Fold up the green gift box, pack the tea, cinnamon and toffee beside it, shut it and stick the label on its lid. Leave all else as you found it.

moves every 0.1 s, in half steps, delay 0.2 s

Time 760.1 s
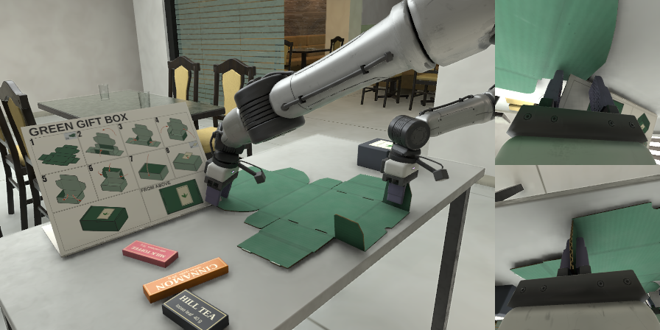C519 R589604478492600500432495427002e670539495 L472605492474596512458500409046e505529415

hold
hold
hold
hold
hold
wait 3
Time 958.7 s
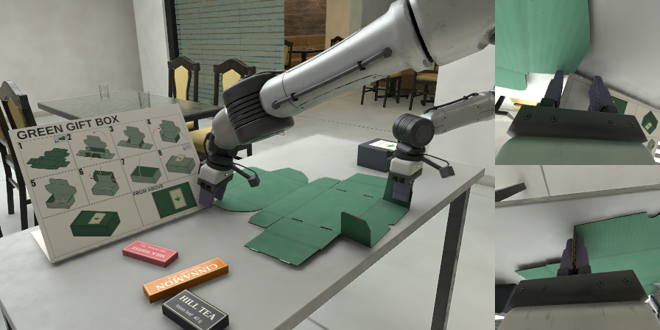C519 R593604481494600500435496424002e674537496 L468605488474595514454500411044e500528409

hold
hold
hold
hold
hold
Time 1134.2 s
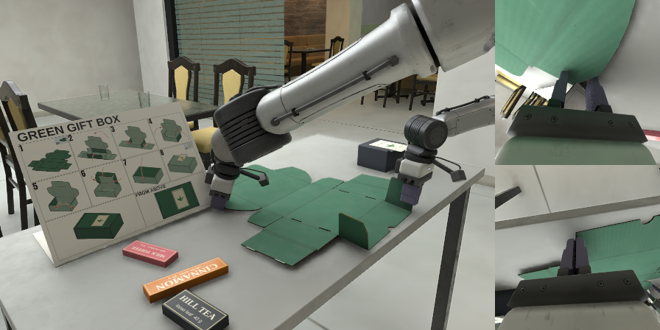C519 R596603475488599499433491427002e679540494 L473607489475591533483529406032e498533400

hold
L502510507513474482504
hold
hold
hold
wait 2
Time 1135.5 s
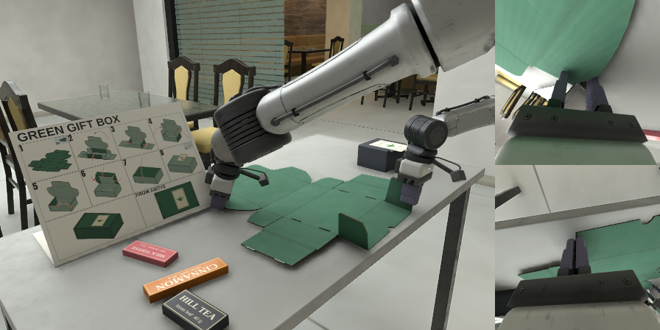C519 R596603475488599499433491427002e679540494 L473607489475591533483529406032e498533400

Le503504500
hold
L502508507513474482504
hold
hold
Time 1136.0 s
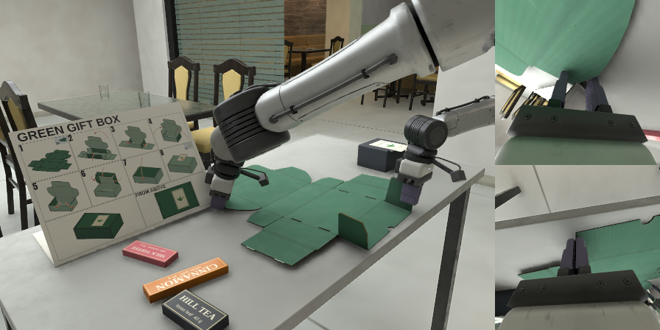C519 R596603475488599499433491427002e679540494 L473607489475591533483529406031e497532400

hold
hold
L502510507514474481500
hold
hold
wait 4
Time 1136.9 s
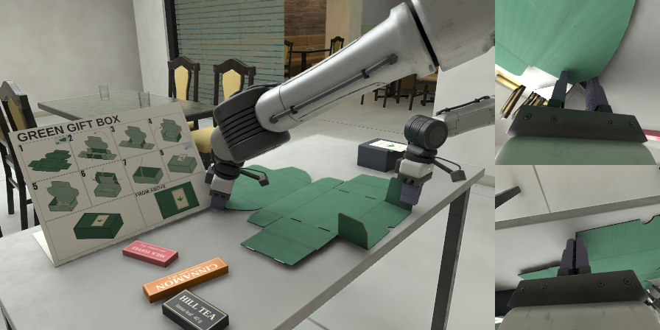C519 R596603475488599499433491427002e679540494 L473607489474591533483529406032e497532400

hold
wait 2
R505500489 L504510505514476481500
R508500486500502500500
R507502483 L502510504513476482500
R510504480498504499500
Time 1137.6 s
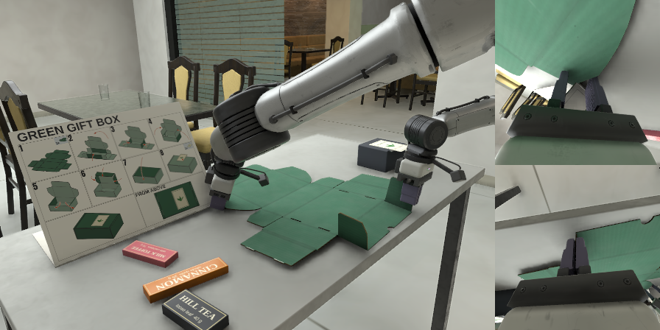C519 R596603475488599499433491427002e679540494 L473607489474591533483529406032e497532400

R511504478
R511504478
R512504477496504499500
R513504475 L502510504512478484500
R514504481497502498500
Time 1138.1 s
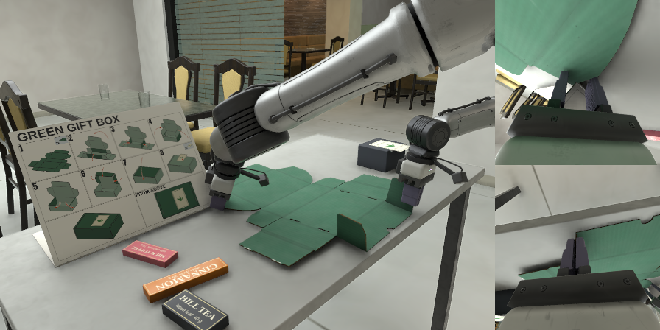C519 R596603473487599500431491428002e679541494 L473607489474591533483529406032e497532400

hold
hold
hold
L501510506512476484500
hold
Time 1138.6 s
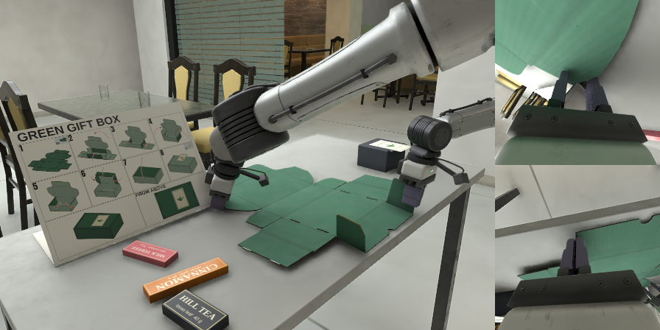C519 R596603471486599499431490429002e680541493 L473607489475591533483529406032e497532400

hold
hold
hold
hold
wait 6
R514504491
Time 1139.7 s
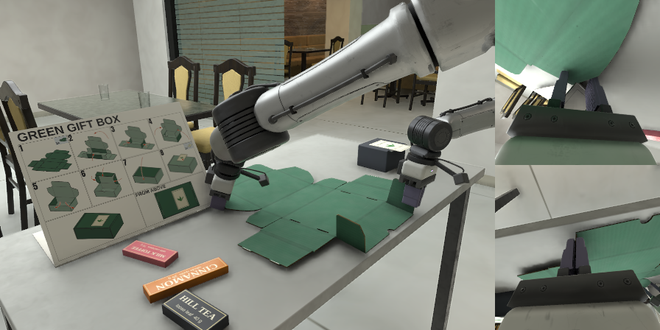C519 R596603471486599499430490429002e680541493 L473607489475591533483529406032e497532400

hold
hold
hold
hold
hold
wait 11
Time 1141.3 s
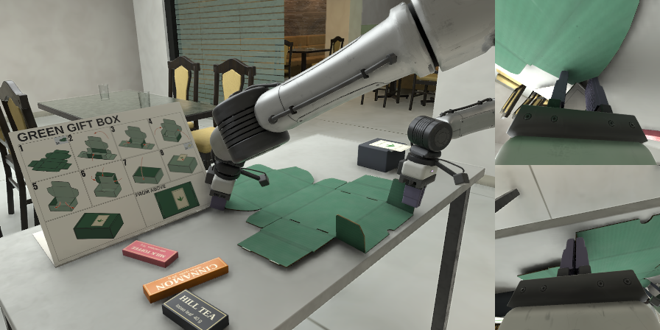C519 R596603471486599499430490429002e680541493 L473607489474591533483529406032e497532400

hold
hold
hold
hold
hold
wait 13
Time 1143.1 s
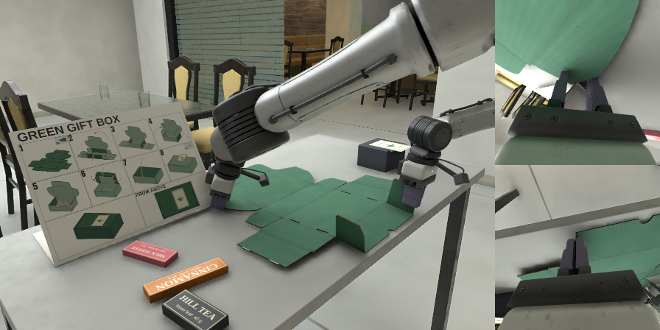C519 R596603470486599499430490429002e680542493 L473607489474591533483529406032e497532400

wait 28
R516504495
hold
hold
hold
hold
hold
hold
hold
R515504489501500496500
R515504483499502494500
R514504481 L501510506513478479500
R514504478498502496500
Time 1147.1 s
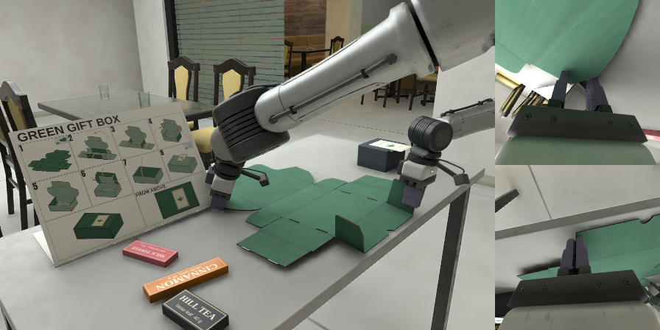C519 R595603470486599500430490429002e680542493 L473607489474591533484529406032e497532400

R515504476498504496500
R515504473 L501510506514476481500
R515506473498504496500 L501510506514474481500
R515506473
hold
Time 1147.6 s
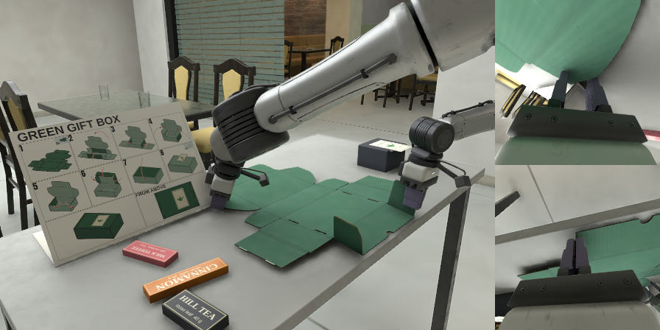C519 R595603467486599500428490431002e679543492 L473607489474591533483530406032e497532400

hold
R516506485496500495500
hold
R517504487
hold
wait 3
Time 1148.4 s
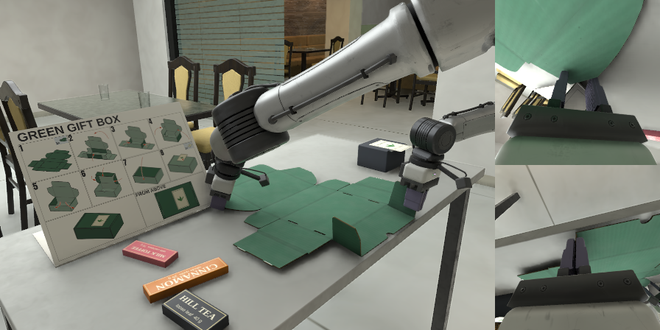C519 R595603466486599501427490432002e678544491 L473607489474591533483530406032e497532400

hold
hold
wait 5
L505508504
L506508505504496495500
hold
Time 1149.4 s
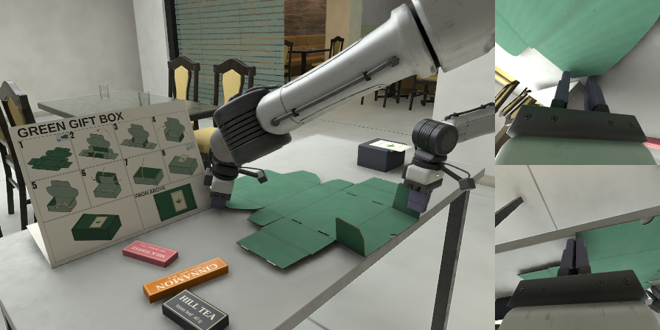C519 R597604464488599499426491433002e679544491 L473607490477591535495535406026e498533399

R501500498
R499500494
R500500490500500500500
R501500486500502500500 L509508504503498500500
R501500486
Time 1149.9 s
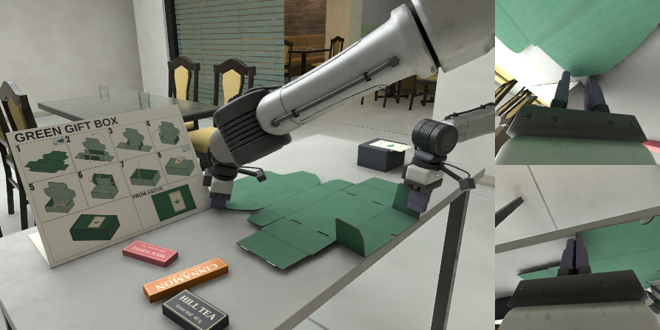C519 R596603464488599499426491433002e678544491 L473607489478591535497535407026e498533399

R501500486502500501500 L509508504502498497500
R499500487502502501500
R499500487
R500500490 L511508505503500500500
R500500493
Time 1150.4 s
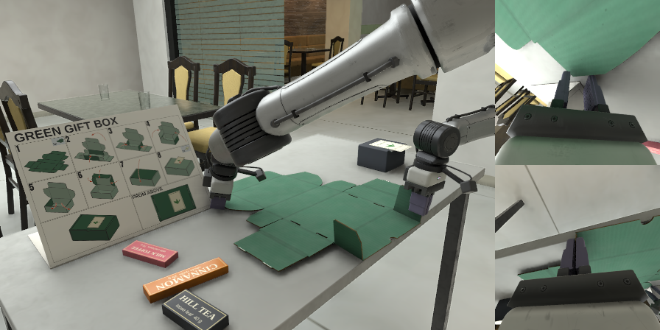C519 R596604460488599500424491435002e677546490 L473607489479591536499536407026e498533399

hold
hold
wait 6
R506500502
hold
R506502502502496501500
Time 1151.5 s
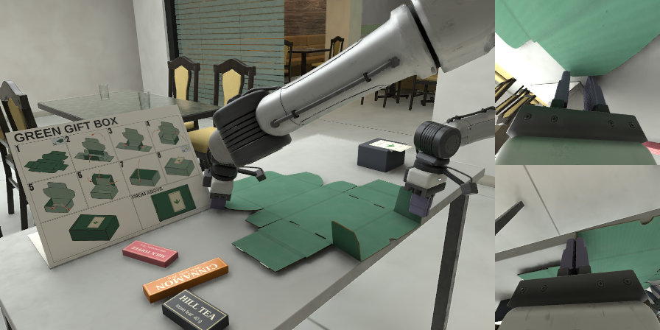C519 R595603459488599500424491436002e676547489 L473607489478591536499537407026e498533399

hold
hold
L509506504501500498516
R506500502502500497500 L506502502
R506500505505502494500 L502494497
R506502505507504490500e485494504 L504486491502500501500
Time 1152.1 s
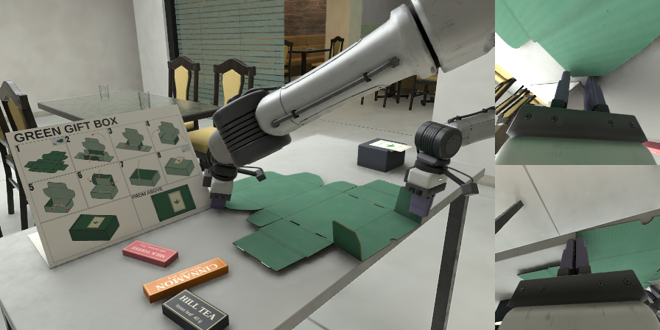C519 R596604459488599500424490436002e677547489 L473607489479591536500537407026e498533399

R504500508509506492500 L505474486
R503500510508510493500 L519450481500502500500
R502500511508512493500 L532428474498508499500
R503500510508512493500 L553432462493522500500
R501500508508510493500 L569452454487536501500e469468457
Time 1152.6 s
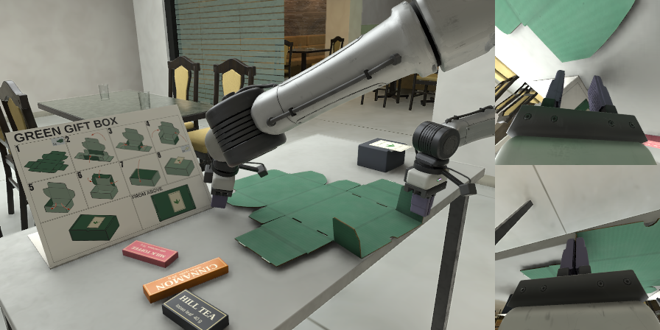C519 R597604460494600505420499440002e674546489 L474601487479591536500537407042e494531394

R501500508508510493500 L579474454482546497500
R501500508508508493500 L582484456481550496500
L580488455480552497500
L580488455481554499500
L580490455481554499500
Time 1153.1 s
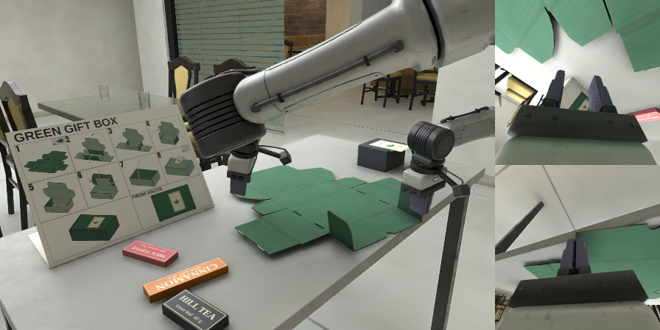C519 R597604462501600510415506447002e671547489 L489590477488594532475529407042e487524383

L582490453480554497500
L580488452480552497500e493484502
L580488449480552497500
L581490443482546497500
L585496436485538497500
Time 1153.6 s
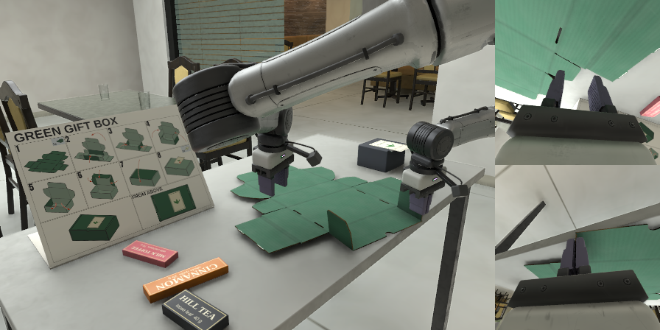C519 R597604463503599511415508448002e671547489 L509587465501598518436515425042e485521381

L581500428490526497500
L575504426493516500500
L564508430497506500500
L550508442e500506480
L529504464
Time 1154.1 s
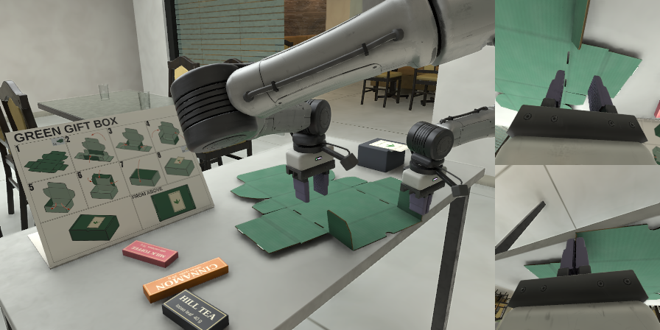C519 R597604463503599511415508448002e671547489 L532586447506600504414508449042e485522378

L511500488
hold
hold
hold
hold
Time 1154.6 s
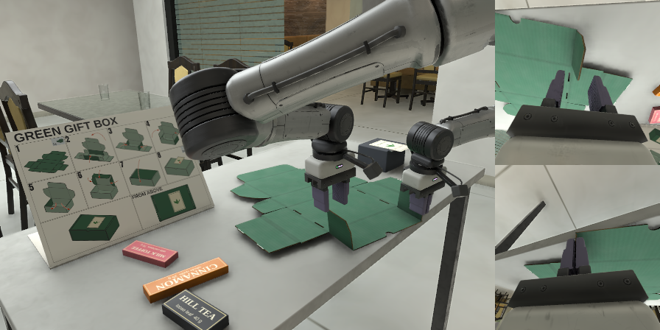C519 R597604463503599511415508448002e671547489 L539587439506600504414508449042e485522376

L509536492500496500500
L521564488501492498500
L539544501504494491500
L551500522509498484500
R499502502500500500500 L551486535513500482500
L552498534513500482500
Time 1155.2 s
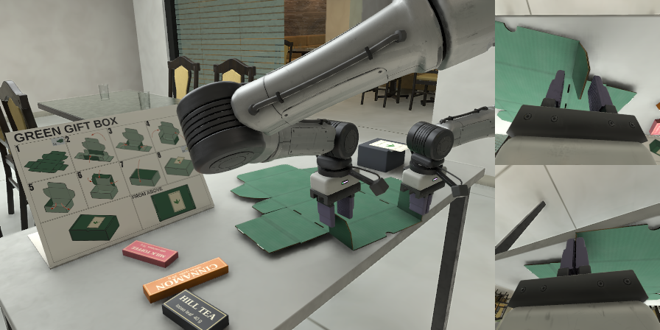C519 R598604463503599511415508448002e671547489 L543595438509599505416510446042e487528376

L547512530510500483500
L544524528509500484500e517524517
L535538523509500484500e517526510
L525546516509500487500e516526502
L512548507
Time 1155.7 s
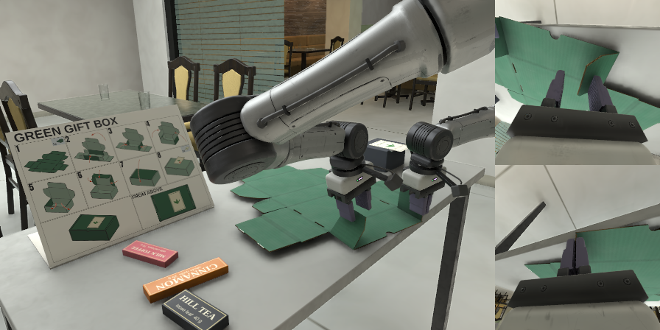C519 R597604463503599510415508448002e671547489 L555596446524596515419528448042e491533380

L504540501
L498524499
hold
hold
L500512497
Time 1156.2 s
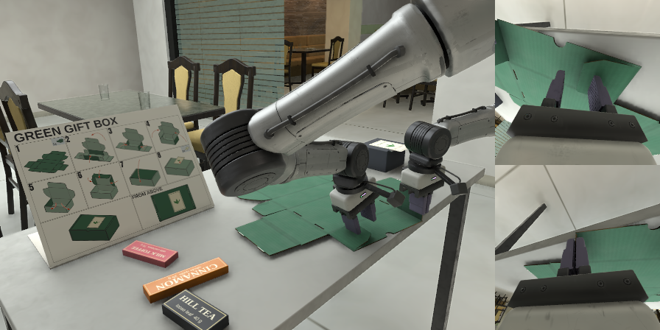C519 R597604463505600508415508448002e671547489 L559604449529594519421535449041e494538381

hold
hold
R501500498502500501500
hold
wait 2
R501500498502500501500
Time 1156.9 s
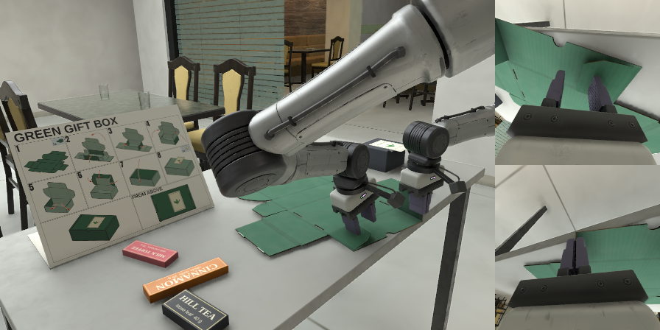C519 R597604463506600506415508448002e671547489 L559604449528594519421534450041e494538381

hold
hold
hold
R500500500502500501540 L493478492495500504500
L488450489491500508500
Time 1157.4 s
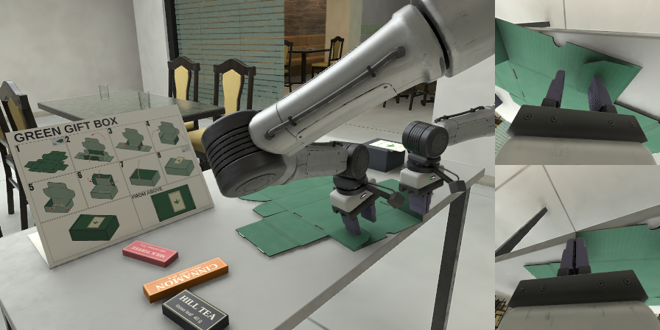C519 R598604463506600505415508448002e671547489 L559605449529594519421534450041e494538381

R500500500 L489454495
L496480499
hold
hold
hold
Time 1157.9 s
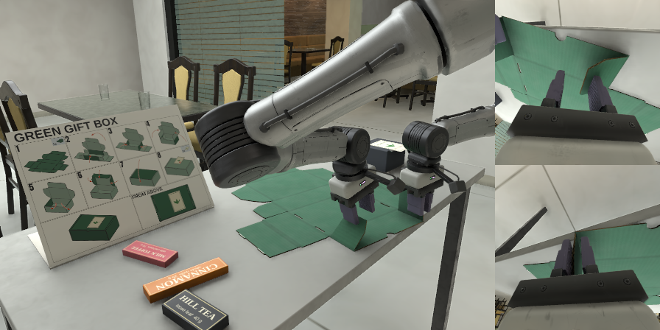C519 R598604462506600505415508448020e671547489 L557597447525596516420530448042e492535381

hold
hold
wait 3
R497500500
hold
hold
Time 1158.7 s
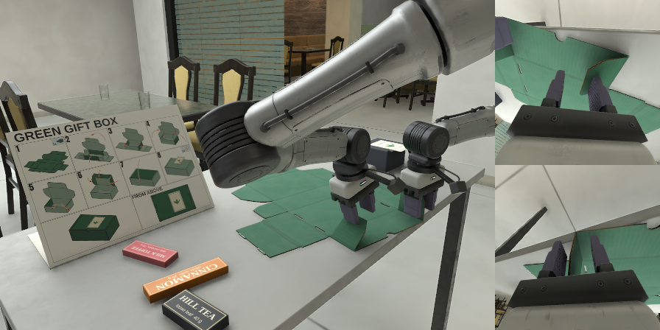C519 R598604462506600506415508448042e671547489 L557597447525596516420530448042e492535381

hold
R504460505494498508500 L490466497497500508500
R506422512487496518500 L475434497492498514500
R502412534486496519500 L451436513491498516500
R493432554488498513500 L431464529491500513500
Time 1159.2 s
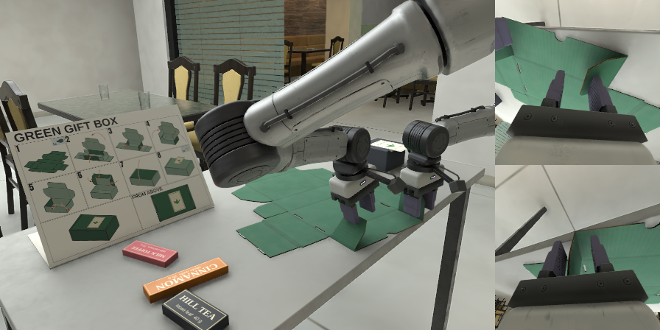C519 R597601462504600504415505447042e672546490 L557595447523596515419528448042e491534381

R478462573 L418486537493500510500
R466486587498500503500e489468522 L418496541494500508500e489470512
R462500596500500500500 L416500543497500508500
R462500599 L418500547497500508500
R462500599 L418502544495500506500
